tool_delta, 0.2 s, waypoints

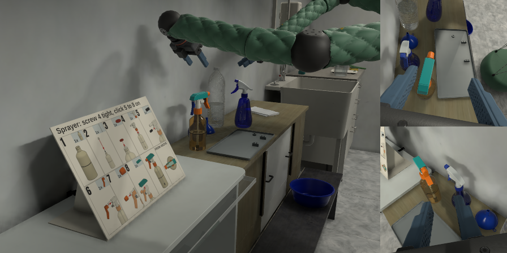R 241 195 1707, -78 48 -40, -46 0 89, 30. L 29 163 1457, 46 71 53, 75 0 -66, 70. Base. Camera 535, 0 28 96, 100 0 0

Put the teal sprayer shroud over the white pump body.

R500500500500499501500 L501501500500500500500 B500500500
